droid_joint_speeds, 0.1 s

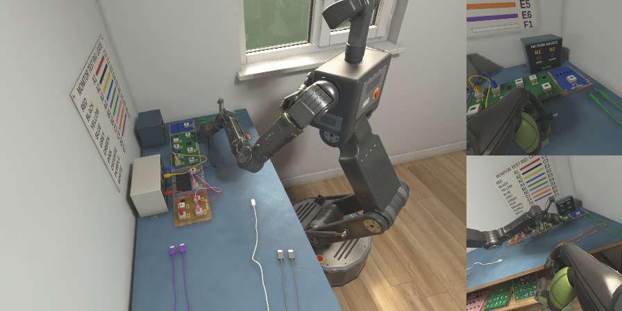R joints 6 36 -29 129 79 -58 29, 277 0 133, -49 72 -49, 82 57 0, 9, tips 18 30 106, 18 64 108, 7 43 74, -10 40 66, -21 39 59. L joints 31 36 -37 92 10 -67 98, 605 268 35, 41 -33 -85, -62 -78 0, 1, tips 18 -34 106, 18 -57 108, 7 -44 63, -10 -41 57, -21 -41 52. Torso joints 426. Base. Camera -378 1005 898, 56 -52 -65, -72 -68 -9

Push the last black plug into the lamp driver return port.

[0.00, 0.00, 0.00, -0.01, 0.00, 0.00, -0.01, 0.90, 0.000, 0.000, 0.000, 0.000, 0.000, 0.000, 0.000, 0.000, 0.000, 0.000, 0.000, 0.000, 0.000, 0.000, 0.000, -0.51, 0.71, 0.29, 0.78, 0.26, -0.01, 0.00, 1.00, 0.000, -0.010, 0.000, 0.000, 0.010, 0.000, 0.000, 0.000, 0.000, 0.000, 0.000, 0.000, -0.003, -0.010, -0.007, 0.003, 0.000, 0.000, 0.00]
